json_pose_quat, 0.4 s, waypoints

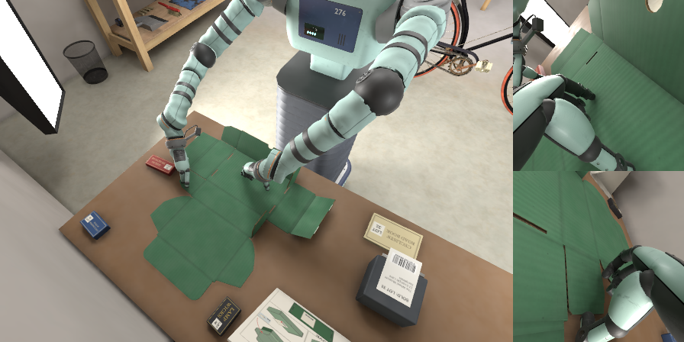R 612 -196 4, 24 6 -97, 61 77 19, 33, tips 11 8 91, 13 70 92, 5 37 62. L 490 -2 10, 0 1 -100, 3 100 1, 63, tips 12 12 102, 13 -91 103, 5 -37 62. Base. Camera 850 300 761, -44 -35 -83, -57 82 -5
{"right": {"position": [0.612, -0.196, 0.004], "rotation": [0.102, 0.331, 0.936, 0.067], "gripper": 0.033, "thumb": [0.011, 0.008, 0.091], "index": [0.013, 0.070, 0.092], "middle": [0.005, 0.037, 0.062]}, "left": {"position": [0.490, -0.002, 0.010], "rotation": [0.002, -0.013, -1.000, -0.003], "gripper": 0.063, "thumb": [0.012, 0.012, 0.102], "index": [0.013, -0.091, 0.103], "middle": [0.005, -0.037, 0.062]}, "base": [0.000, 0.000, 0.000]}

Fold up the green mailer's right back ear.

{"right": {"position": [0.615, -0.190, 0.019], "rotation": [0.101, 0.331, 0.936, 0.069], "gripper": 0.032, "thumb": [0.014, 0.009, 0.091]}, "left": {"position": [0.490, -0.003, -0.003], "rotation": [0.005, -0.013, -1.000, 0.004], "gripper": 0.049, "thumb": [0.014, 0.006, 0.103], "index": [0.013, -0.086, 0.105]}}
